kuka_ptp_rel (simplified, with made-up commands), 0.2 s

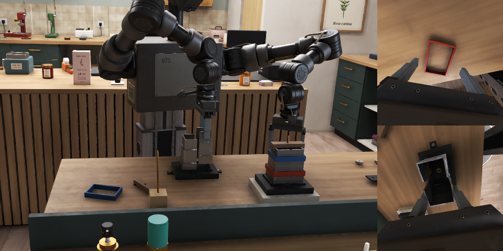R joints 125 -3 -113 117 -55 18 -49, 397 -3 144, 5 -1 -100, -98 20 -6, 58. L joints 116 50 -126 132 -68 2 127, 399 333 63, 0 0 -100, -64 -76 0, 102. Torso joints 735. Base. Camera 1691 -568 596, -89 35 -29, 35 93 4

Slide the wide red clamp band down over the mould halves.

R: PTP_REL {A1 -0.52, A2 0.18, A3 -0.42, A4 0.28, A5 0.06, A6 -0.69, A7 -0.13}
R: GRIP(47.8)
L: PTP_REL {A1 -1.75, A2 0.11, A3 -0.32, A4 -0.82, A5 0.58, A6 -1.55, A7 -0.92}
